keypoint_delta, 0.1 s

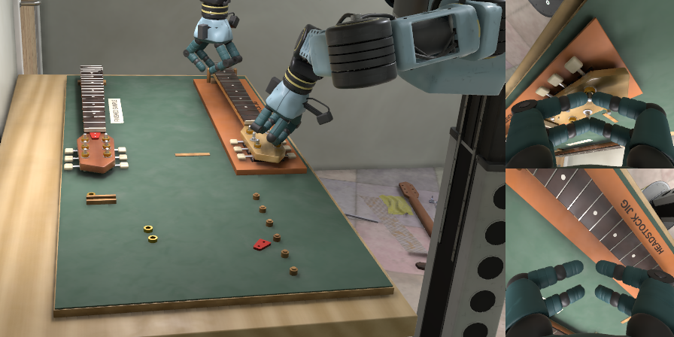R -63 472 1614, 0 100 0, 84 0 -54, 13, tips 19 -15 109, 19 15 109, -19 14 109, -19 -14 109. L 65 516 1325, -33 93 17, -47 0 -88, 4, tips 19 10 109, 19 -10 109, -19 -5 107, -19 5 107. Base. Camera 574, 3 40 92, 100 -7 0

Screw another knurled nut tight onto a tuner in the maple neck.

R500500500504500497496500502t500500500i500500500m500500500r500500500 L500500500502501504498501496t500490492i500515488m500510492r500489491 B500500500
